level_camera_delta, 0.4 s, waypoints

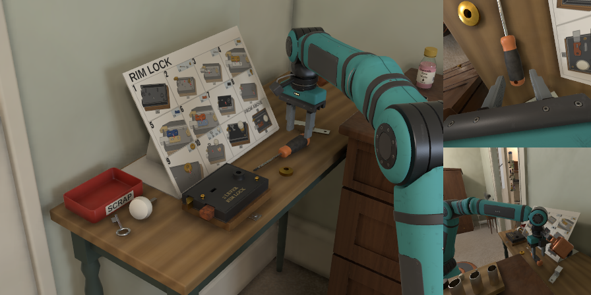R 203 671 1262, -1 100 0, -71 0 70, 46. Base. Camera 725, 0 50 87, 100 -1 0

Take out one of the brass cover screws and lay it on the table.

R472452460501449499476 B500500500
